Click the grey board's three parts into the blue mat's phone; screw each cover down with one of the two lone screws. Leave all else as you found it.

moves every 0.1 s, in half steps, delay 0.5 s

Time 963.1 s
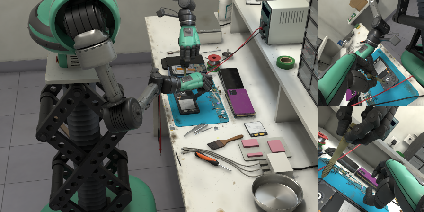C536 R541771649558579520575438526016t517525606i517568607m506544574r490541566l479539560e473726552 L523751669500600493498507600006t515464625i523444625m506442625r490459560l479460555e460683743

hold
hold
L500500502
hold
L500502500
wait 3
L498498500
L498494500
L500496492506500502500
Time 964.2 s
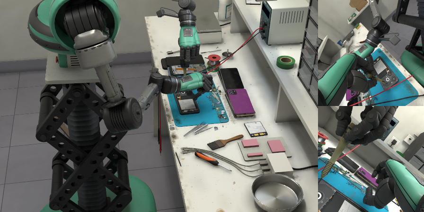C536 R541771649558579520575438526016t517525606i517568607m506544574r490541566l479539560e473726552 L523752669500600493498507600006t515464625i523444625m506442625r490459560l479460555e460683743

L501498486512500503500
L500498490510500500500
L500498496e506492500
hold
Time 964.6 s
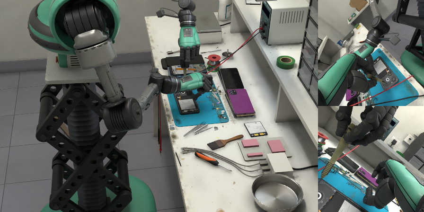C536 R541771649558579520575438526016t517525606i517568607m506544574r490541566l479539560e473726552 L523752669500600493498507600006t515464625i523444625m506442625r490459560l479460555e459682743

hold
hold
hold
hold
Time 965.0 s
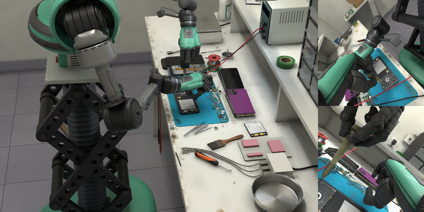C536 R541771649558579520575438526016t517525606i517568607m506544574r490541566l479539560e473726552 L523751668499600499498501600006t515464625i523444625m506442625r490459560l479460555e462682742

hold
L500500500
hold
Lm501501500
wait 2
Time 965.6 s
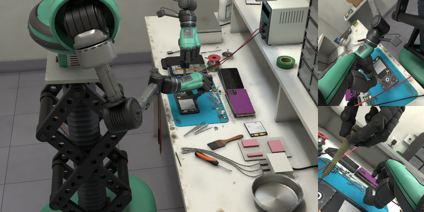C536 R541771649558579520575438526016t517525606i517568607m506544574r490541566l479539560e473726552 L523751668499600498498501600006t515464625i523444625m506442625r490459560l479460555e462682742

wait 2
L502500498r500500501
Lt500496499i500502499
L500498500l500500501
hold
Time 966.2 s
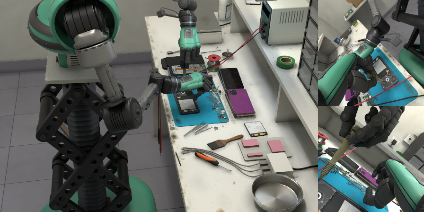C536 R541771649558579520575438526016t517525606i517568607m506544574r490541566l479539560e473726552 L523751668499600498498502600006t515464625i523444625m507442626r490459560l479460555e462682742

hold
L500500500
hold
Lm499502499
Ll501500499
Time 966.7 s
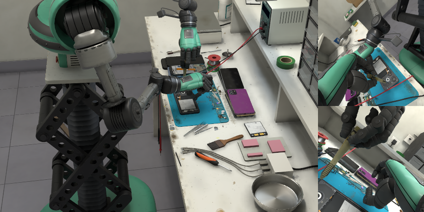C536 R541771649558579520575438526016t517525606i517568607m506544574r490541566l479539560e473726552 L523751668499600498498501600007t515464625i524444625m507442626r490459561l479460555e462682742

hold
hold
hold
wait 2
L504500500
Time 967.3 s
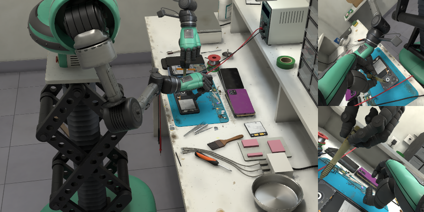C536 R541771649558579520575438526016t517525606i517568607m506544574r490541566l479539560e473726552 L523751668499600498498501600006t515464625i524444625m506442625r490459561l479460555e462682742

L506500500t501495498r500500499
L506498500
hold
Lt501495499i499504499m500503499
Lt501493498i499505499m500504498r500500499l500499499
Lt501492498r500499498l500499498
Lr500499497
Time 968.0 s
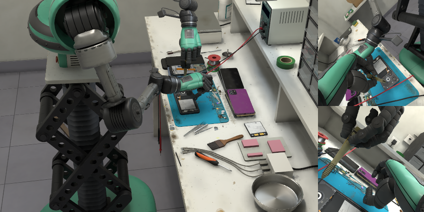C536 R541771649558579520575438526016t517525606i517568607m506544574r490541566l479539560e473726552 L524751668499600498498502600006t515464624i524444625m506442625r490459561l479460555e463682742

Lt501493498m500503499l500499498
Li499503498
Lt501494498m500502499
Lt500495499i499503499r500500501l501501501
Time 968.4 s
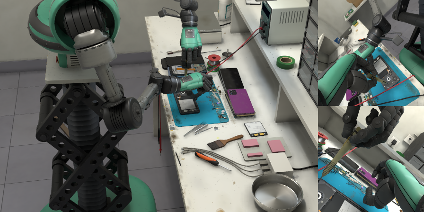C536 R541771649558579520575438526016t517525606i517568607m506544574r490541566l479539560e473726552 L524751668499600498498502600006t515464624i524444625m506442625r490459560l479460554e463682742

hold
Lt501493498i499504499m500503499
hold
Lt501494498
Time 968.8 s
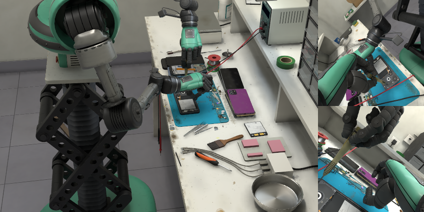C536 R541771649558579520575438526016t517525606i517568607m506544574r490541566l479539560e473726552 L524751668499600498498502600006t515464624i524444625m506442625r490458557l478458552e463682742

Lt501495499i499503499
Lm500502499
Lt500495499r500501501l500500501
hold
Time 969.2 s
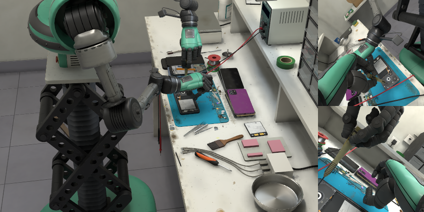C536 R541771649558579520575438526016t517525606i517568607m506544574r490541566l479539560e473726552 L524751668499600498498502600006t515464624i524444625m506442625r490458558l479459553e463682742

hold
Lr500500501l500500501
Lt501496498
Li500502499
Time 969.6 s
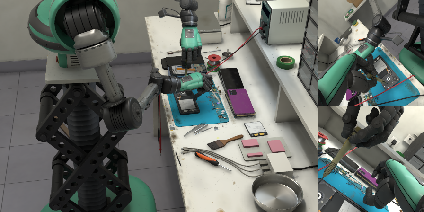C536 R541771649558579520575438526016t517525606i517568607m506544574r490541566l479539560e473726552 L524751668499600498498502600006t515464625i523444625m506442625r490458559l479459553e463682742

Lr500500501
Lt501495499i499503499
Lt501492498i499505499m500504499r500500499
Lt501489497i499506498m500505498r500499497l500500498
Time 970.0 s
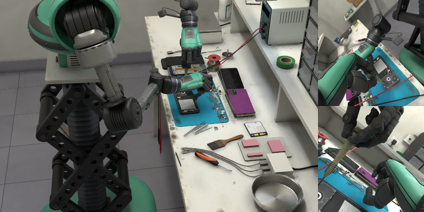C536 R541771649558579520575438526016t517525606i517568607m506544574r490541566l479539560e473726552 L524751668499600498498502600006t515464625i523444625m506442625r490459560l478460554e463682742

Lt501490497m500504498l500499498
Lt500492497i499504498r500499497
Lt500493498m500503499l500499498
Ll501500499
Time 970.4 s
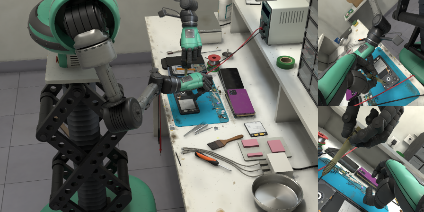C536 R541771649558579520575438526016t517525606i517568607m506544574r490541566l479539560e473726552 L524751668499600498498502600006t515464624i524444625m506442625r490459561l478460555e463682742

Lt501493498
hold
L498500500498500500500r499500500
L496500502494500498500
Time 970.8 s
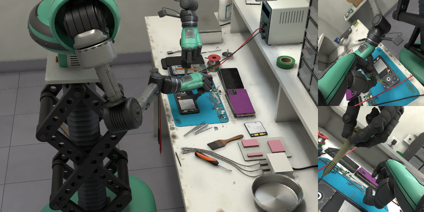C536 R541771649558579520575438526016t517525606i517568607m506544574r490541566l479539560e473726552 L524751668499600498498502600005t515464624i524445625m506443625r490458557l478459553e463682742

L494500504490500496500
hold
L498498502
hold
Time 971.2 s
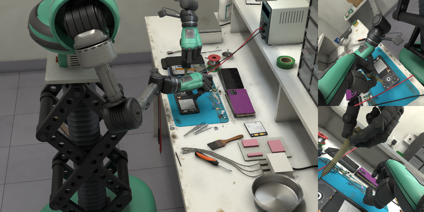C536 R541771649558579520575438526016t517525606i517568607m506544574r490541566l479539560e473726552 L524751668499600498498502600005t515464624i524444625m506442625r490457557l479459552e463682742

L500500500
hold
hold
hold
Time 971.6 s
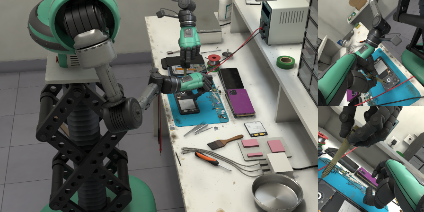C536 R541771649558579520575438526016t517525606i517568607m506544574r490541566l479539560e473726552 L523751668501600494498506600005t515464624i524444625m506442625r490458557l479459552e461682743

hold
hold
L500500498
L500502498
L498502500
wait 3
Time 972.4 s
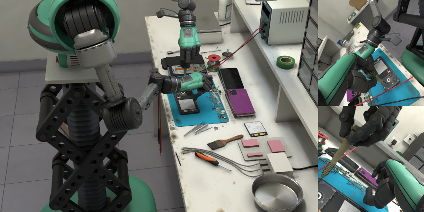C536 R541771649558579520575438526016t517525606i517568607m506544574r490541566l479539560e473726552 L523751668501600494498506600005t515464624i524444625m506442625r490458557l479459552e461682743

L500500500
hold
hold
hold
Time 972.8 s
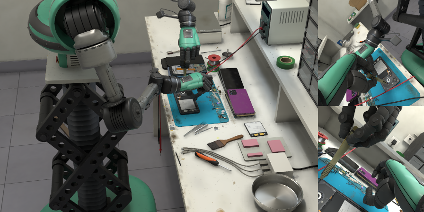C536 R541771649558579520575438526016t517525606i517568607m506544574r490541566l479539560e473726552 L523752668501600494498506600005t515464624i524444625m506442625r490458557l479459552e460682743

L500496500
L502494500
hold
L504498500
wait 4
L498500498
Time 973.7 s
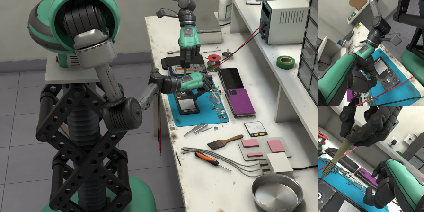C536 R541771649558579520575438526016t517525606i517568607m506544574r490541566l479539560e473726552 L523751668501600494498506600005t515464624i524444625m506442625r490458557l479459552e461682742

hold
hold
hold
hold
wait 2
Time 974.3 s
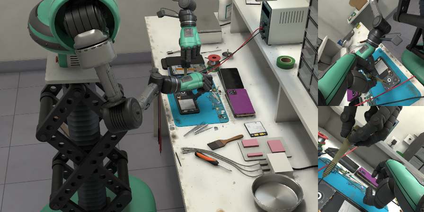C536 R541771649558579520575438526016t517525606i517568607m506544574r490541566l479539560e473726552 L524751668501600494498506600005t515464624i524444625m506442625r490458557l479459552e461682742

L500500502
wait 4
L500502500
hold
L498502500
hold
L500500500
hold
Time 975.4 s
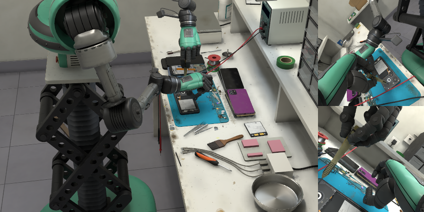C536 R541771649558579520575438526016t517525606i517568607m506544574r490541566l479539560e473726552 L524751668501600494498506600005t515464624i524444625m506442625r490458557l479459552e461682742

hold
hold
hold
Lt501494499i499503499m500504498r500500501l500500501
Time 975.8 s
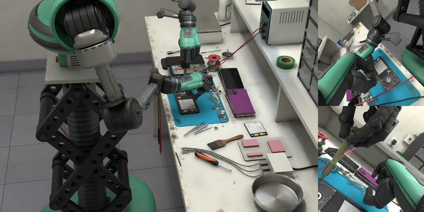C536 R541771649558579520575438526016t517525606i517568607m506544574r490541566l479539560e473726552 L523752668501600494498506600005t515464624i524445625m506442625r490458557l479459552e461682742

hold
hold
hold
Lt501495498m500503498
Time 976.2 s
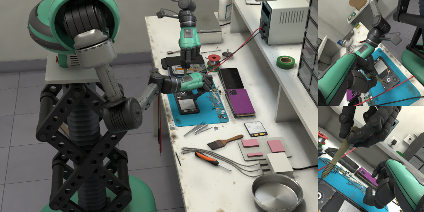C536 R541771649558579520575438526016t517525606i517568607m506544574r490541566l479539560e473726552 L524752668501600494498506600005t515464624i524445625m506442625r490458557l479459552e461682742

Lm500502499r500500501
Lt501496499i499502500r500501501l501501501
Lt501495499i499503499r500501502
L500500500500504500500t501493498m500504498r500500501
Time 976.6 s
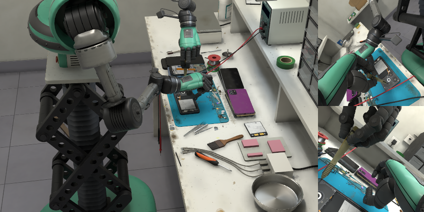C536 R541771649558579520575438526016t517525606i517568607m506544574r490541566l479539560e473726552 L524752668501600494498506600006t515464625i524444625m506443625r490458558l478459553e461682742

L500500500498522500500r500499499
L500500502498544500500t500494498m500503499l500499499
L502502500498570498500
L502502500500588498500t500493498i499504499
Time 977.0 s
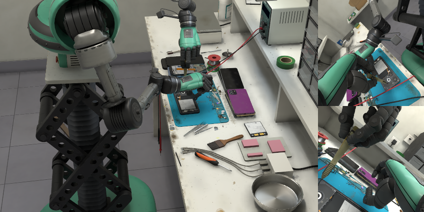C536 R541771649558579520575438526016t517525606i517568607m506544574r490541566l479539560e473726552 L524752668501600494498506600006t516464624i523444625m506442625r490458559l478459553e461682742

L502500500500596498500t500492498m500504498r500500499e579510448
L502500498500598500500t501491497i499505498l500500499
L504500498500598500500m500505498r500499498
L502500498500596498500m500504498
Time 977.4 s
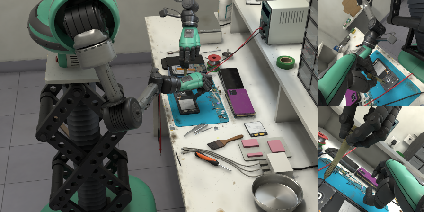C536 R541771649558579520575438526016t517525606i517568607m506544574r490541566l479539560e473726552 L523752669500600492520507598006t515464624i523444625m506443625r490458558l478459553e467685739

L502500498500596498500t500492498l500499499e557492445
L502500498500598498500t500490497m499505498e557478447
L502500496502598498500t501489497i499506498e554458452
L502500496502594498500e552442456
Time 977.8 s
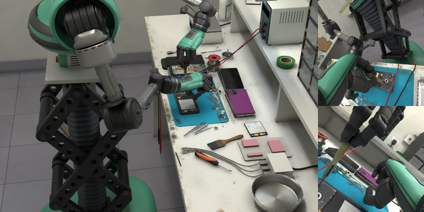C536 R541771649558579520575438526016t517525606i517568607m506544574r490541566l479539560e473726552 L524752668497600492579508561005t515464624i523444625m506443625r490458558l478459552e482687727

L502500498502578498500t501490497m500505498e538452468
L500500498500558500500e523468477
L500500500500532500500t500492497i499505498
L500500500500512500500t500494498i499504499m500503499
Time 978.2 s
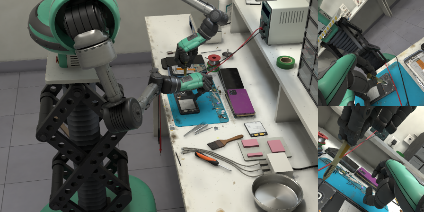C536 R541771649558579520575438526016t517525606i517568607m506544574r490541566l479539560e473726552 L524752668494600494600506494005t515464624i523444625m506443625r490457556l478458551e494683716

Lt500495499i499503499l501501501
Lr500501501
hold
L500496500m500502499r500501501
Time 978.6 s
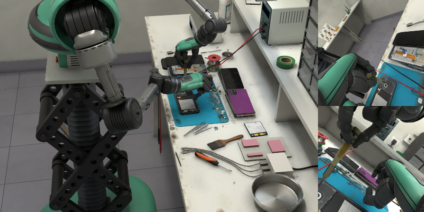C536 R541771649558579520575438526016t517525606i517568607m506544574r490541566l479539560e473726552 L524752668492600498583505445005t515463624i524444625m506443625r490457556l478458551e499675711

L500490500502496500500t500495498r500500501l500500501
L500490502502476500500t500496498i500502499r500500502l500501502
L498496504502450500500r500501502
L498500504502422502500t500495499e481508529
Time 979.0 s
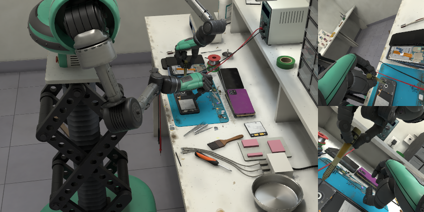C536 R541771649558579520575438526016t517525606i517568607m506544574r490541566l479539560e473726552 L524752668493600498582505443006t515464625i524444625m506443625r490457557l478459552e499675711

L496498504502402502500t501492498i499504499m500503498l501500500
L496498506502394502500t501489497i499505499m500505498r500499498l501499499
L496498506502392502500t501488496i498506498l501499498e449504564
L494498504500392502500m500506498r500499498
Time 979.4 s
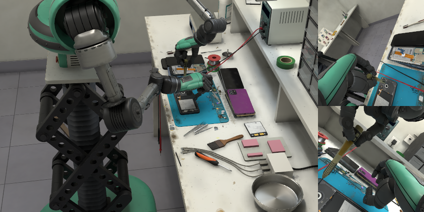C536 R541771649558579520575438526016t517525606i517568607m506544574r490541566l479539560e473726552 L524751668493600499588506453006t515465624i524444625m506443625r490458559l478459553e498676713

L494498500500392500500t501489497r499499498l500499498
L492500500502392500500t501491497i499505498m500505498e421492570
L494498500502392500500e417482566
L494498498500392500500t501492497m500504498
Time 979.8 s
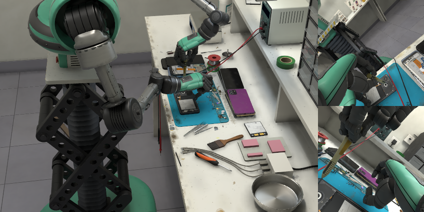C536 R541771649558579520575438526016t517525606i517568607m506544574r490541566l479539560e473726552 L524751669493600496597508523005t515464624i524445625m506443625r490458559l479459553e491677723

L494500496500394500500t501493498i499504499
L496498496500406500500m500503498
L496498496500418498500t501491498
L496500494500426498500m500504498e461478518
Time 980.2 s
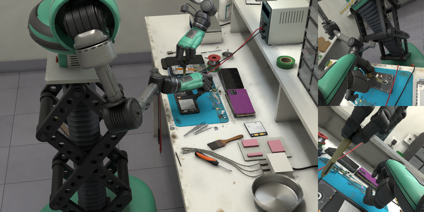C536 R541771649558579520575438526016t517525606i517568607m506544574r490541566l479539560e473726552 L523751669497600494551507586005t515464624i523445625m506443625r490457556l478458551e475676738

L498498494500432500500
L498498494500436500500t501492498m500504499e470510507
L498500494500436500500t500494498m500503499e468532503
L500500496500430500500t500495498i499503498m500502499r500500501l500501501e470544497
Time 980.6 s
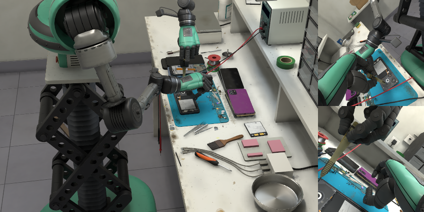C536 R541771649558579520575438526016t517525606i517568607m506544574r490541566l479539560e473726552 L522751668500600494481505598005t515464624i524445625m506443625r489457556l478458551e460672746

L502500496502424498500t500496499i499503499m500502499r500501502l500501502e476558489
L504500496502416498500t501497499i500502499
L506500496502404498500t501493498i499503499m500503499r500501502l501501502
L508498496502394498500t501492498i499504499m500504499r501500500l501500500
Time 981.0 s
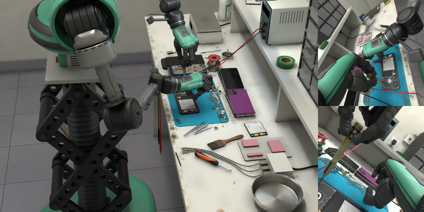C536 R541771649558579520575438526016t517525606i517568607m506544574r490541566l479539560e473726552 L522751667502600496436505577005t515464625i524444626m506442625r489457556l478458551e454674747

L508500496502390498500r500499499
L508502496502396498500r500499498l500499498
L504502496502414500500t501493498
L500502498504436502500t501495499i499503499m500503499
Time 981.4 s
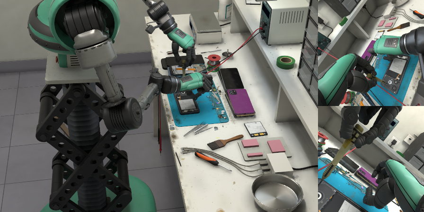C536 R541771649558579520575438526016t517525606i517568607m506544574r490541566l479539560e473726552 L522751666504600499404504529006t515465625i524444625m506442625r490458558l478459553e452686744

L500502500504464502500t500496499i500503499m500502499r500501501l501500501
Lt500497499i500502499r500501502l501501502
Lt500497499m500501499r500501503l501501503
Lt500498499i499501499r500501503l500501503
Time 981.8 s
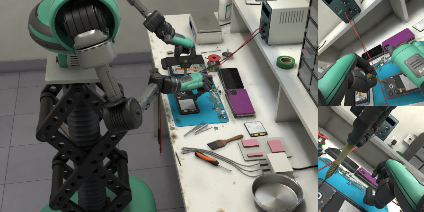C536 R541771649558579520575438526016t517525606i517568607m506544574r490541566l479539560e473726552 L524751666505600502411505455006t515464625i523444626m507442625r490457557l478459552e461705729

Lt500497499r500501503l500501503
L500500500498500502500t501495498i499502499
L502500502t501491498i499504499m499503499r500500499l501500500
L506500506496500504500t501489496i499505498m499505498r500499497l501499498
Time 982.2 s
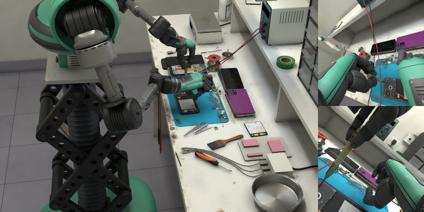C536 R541771649558579520575438526016t517525606i517568607m506544574r490541566l479539560e473726552 L524752666503600504423505436006t515465625i524444625m507442625r490458558l479459553e463708724

L508500508494500506500t501490497i499506498
L506500508494500506500t501493498i499505499m500504499r500499497l500499498
L506500506494500506500l500500498
L506500506494500506500r500499498l500500498
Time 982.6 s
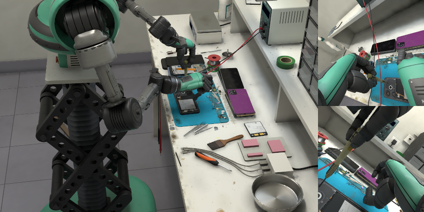C536 R541771649558579520575438526016t517525606i517568607m506544574r490541566l479539560e473726552 L524752666502600503423504436006t515464624i523444625m507442625r490459562l478460556e463708724

L506502506496500504500t500493498i499504498m500503498l500499498
Lt500494499m500502499l500499500
L500502500t500495499i500502499r500500501l500500501
Lr500501502
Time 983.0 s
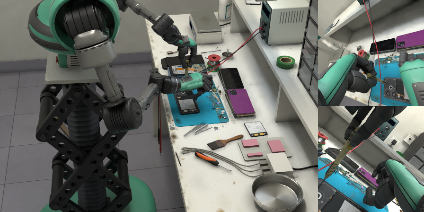C536 R541771649558579520575438526016t517525606i517568607m506544574r490541566l479539560e473726552 L525752667499600499423499436005t515464624i524444626m506443625r490458558l479459553e462707725

Lt501495498m500502499l501501502
Lr500501502
Lt500496499
Lt500497499i499502499m500501499
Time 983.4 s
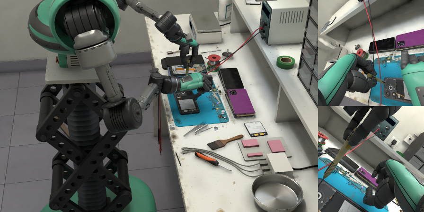C536 R541771649558579520575438526016t517525606i517568607m506544574r490541566l479539560e473726552 L526752668496600497423495436006t515464625i523444625m506443625r490457557l478459552e462707726

Lt500499500i500501500m500501500r500500499
Lt500501500i500499500m500499500l500500499
Lt500501500i500498500m500498500
Lt500502500i500497500m500497500
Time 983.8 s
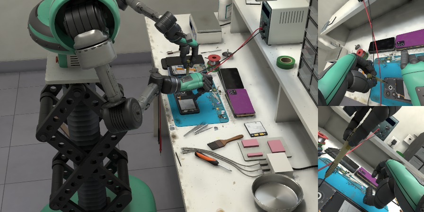C536 R541771649558579520575438526016t517525606i517568607m506544574r490541566l479539560e473726552 L526752668496600497423495436006t515464624i524444625m506443625r490459559l479460554e462707726

Lt500502500i500497500
hold
Li500498500r500500502l500500502
Lr500500504
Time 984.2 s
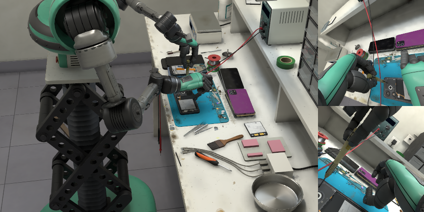C536 R541771649558579520575438526016t517525606i517568607m506544574r490541566l479539560e473726552 L526752668496600497423495436008t515466625i524444625m506442625r490459559l479460554e462707726

L500498500l501502503
L500494500r499500503l501502503
hold
L500494502r500500502l500500502
